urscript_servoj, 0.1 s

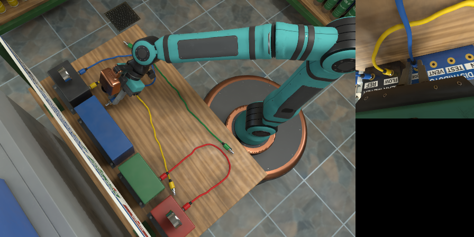R joints 56 -5 118 47 44 -75, 505 -448 48, 68 -10 -72, 16 99 0, 15. Camera 694 -75 990, -29 -16 -94, -67 74 8
servoj([0.9697, -0.0905, 2.0673, 0.8191, 0.7656, -1.3049])
rq_move(220)

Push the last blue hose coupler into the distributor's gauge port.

servoj([0.9685, -0.0903, 2.0671, 0.8154, 0.7636, -1.2971])
rq_move(255)
